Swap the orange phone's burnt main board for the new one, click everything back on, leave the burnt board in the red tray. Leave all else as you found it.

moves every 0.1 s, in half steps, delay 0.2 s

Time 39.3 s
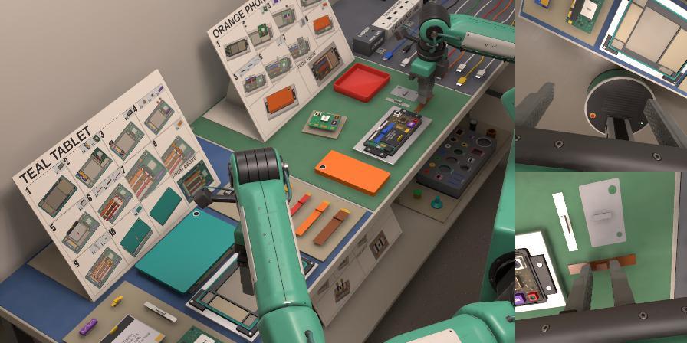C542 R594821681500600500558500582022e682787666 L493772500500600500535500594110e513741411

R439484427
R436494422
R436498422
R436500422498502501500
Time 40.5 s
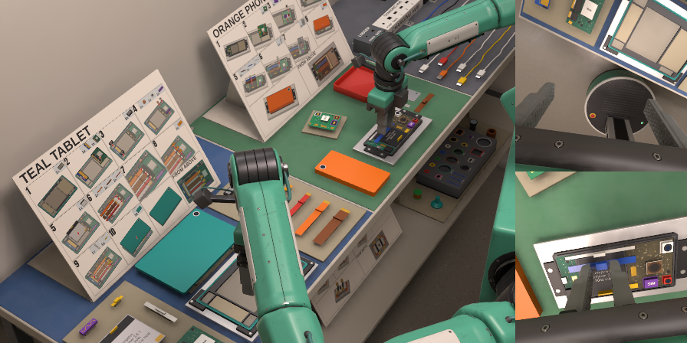C542 R565820648500600500559500581022e653750676 L493772500500600500535500594110e513741411

hold
hold
R502498499500500500478
hold
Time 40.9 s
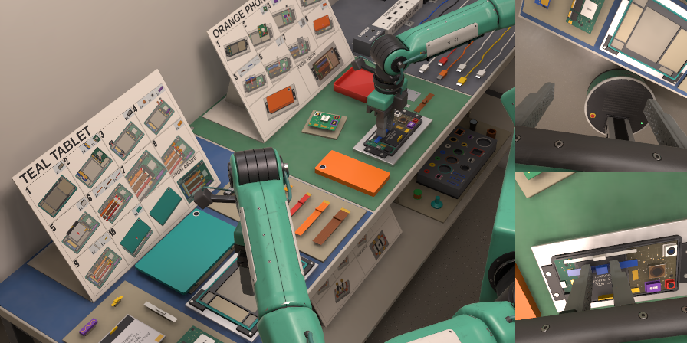C542 R565821649500600500559500581022e653750676 L493772500500600500535500594110e513741411

hold
hold
hold
hold
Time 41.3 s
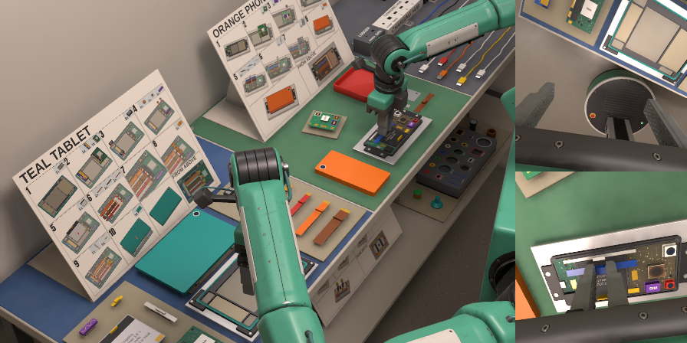C542 R565821649500600500559500581013e653750676 L493772500500600500535500594110e513741411

R502496499
R502488499
R501476497
R480470491
R456468482
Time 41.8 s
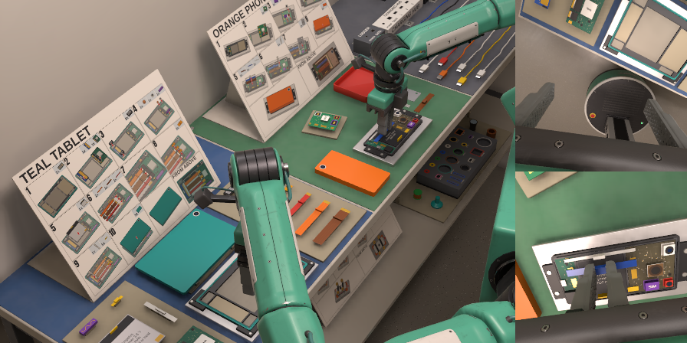C542 R565820649500600500559500581013e653750676 L493772500500600500535500594110e513741411

R430478472
R413488468e393438485
R407494465500498500500e385450481
R407498465
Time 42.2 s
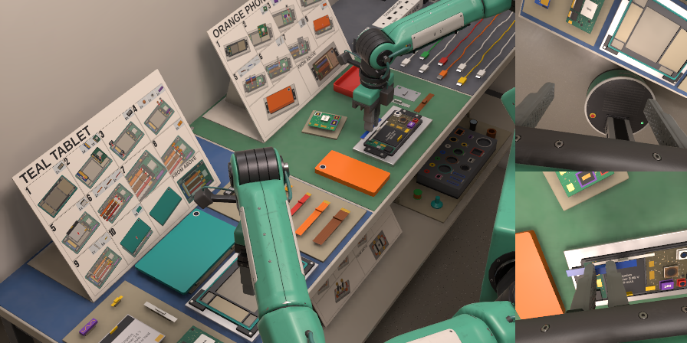C542 R554815645500600500559500581013e643741675 L493772500499600500535500594110e513741411

R407504465e387450463
R408510467499498503500e391458459
R426524475
R449542482
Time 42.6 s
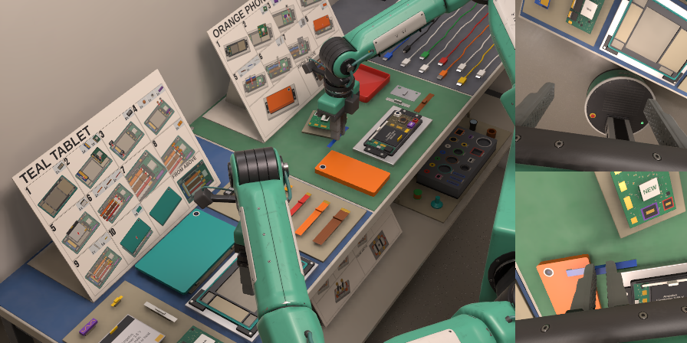C542 R532816638501600500558500582013e614728667 L493772500499600500535500594110e513741411

R476542491
R493530497
R501518502
R503510501
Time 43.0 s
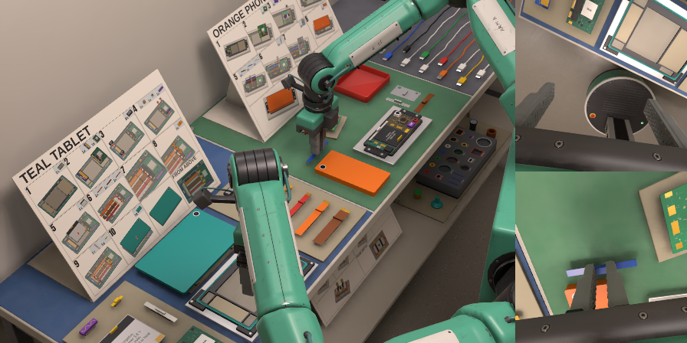C542 R524823635500600500557500582013e604729665 L493772500500600500535500594110e513741411

R502506499
hold
hold
R502498499
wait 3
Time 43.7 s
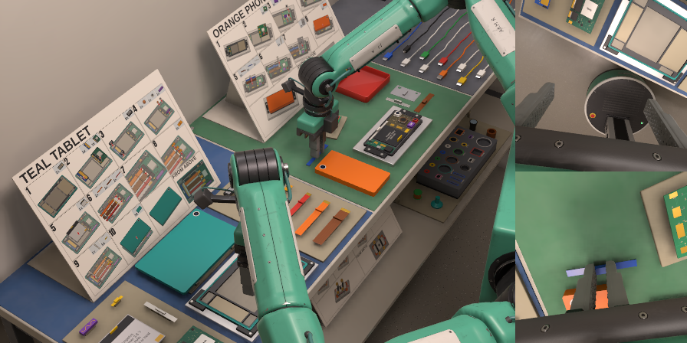C542 R525825635500600500557500582013e604730665 L493772500500600500535500594110e513741411

R502498499500500500510
R502498499500500500509
hold
hold
hold
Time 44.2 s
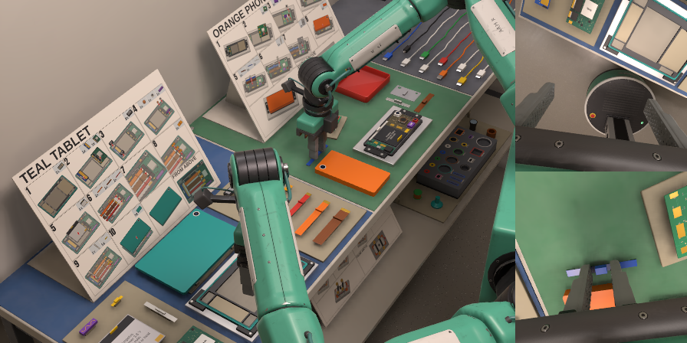C542 R525825635500600500557500582022e604730665 L493772500500600500535500594110e513741411

hold
R502494499
R502484499
R505472501
R524460509
R544456518
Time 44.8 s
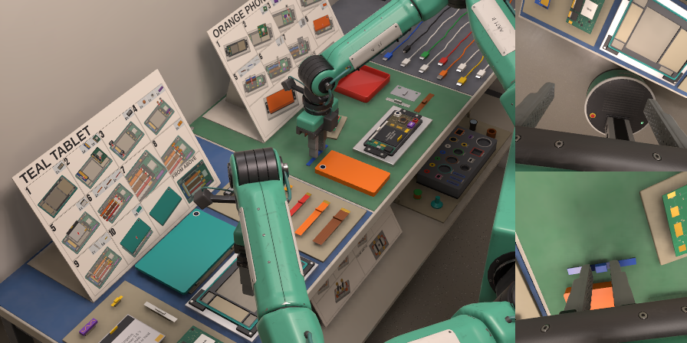C542 R525823635500600500557500582022e604729665 L493772500500600500535500594110e513741411

R566466528
R579482534500502500500
R586494537
R587498536e593534526
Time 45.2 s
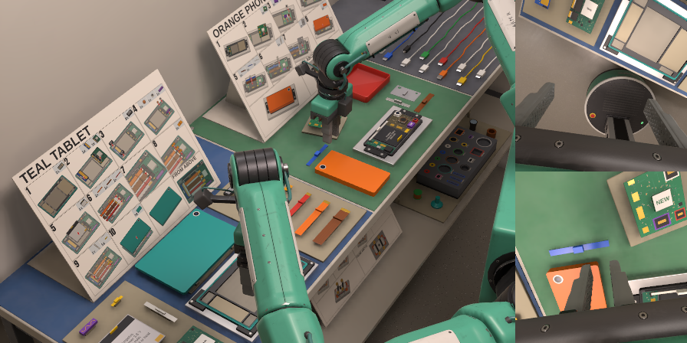C542 R535816640500600500557500582022e615727668 L493772500500600500535500594110e513741411

R587500536502502499500e596544524
R583502534e594552520
R571506529
R556514522
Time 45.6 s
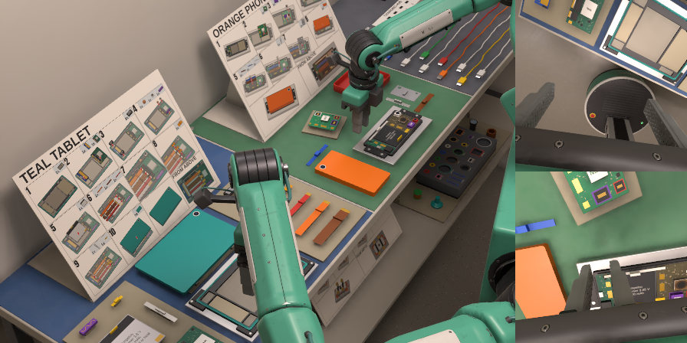C542 R553816647499600500559500581022e636734673 L493772500500600500535500594110e513741411

R532518514
R512518504
R502514499
R501510497
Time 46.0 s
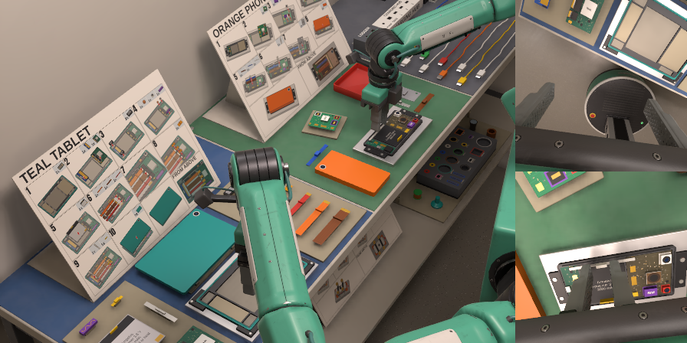C542 R562819651500600500559500581022e650744675 L493772500500600500535500594110e513741411

R502504499
hold
hold
R502498499500500500478
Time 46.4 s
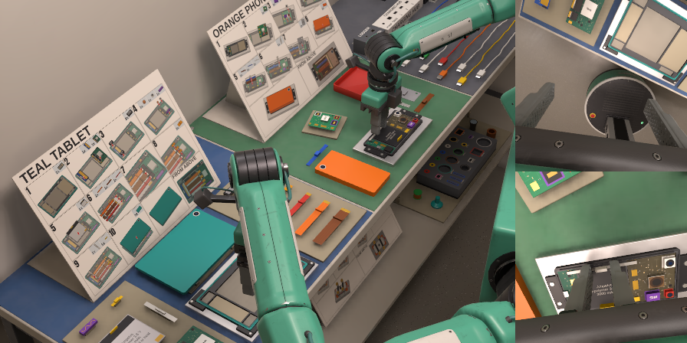C542 R562821651500600500559500581022e649744675 L493772500500600500535500594110e513741411

hold
hold
hold
hold
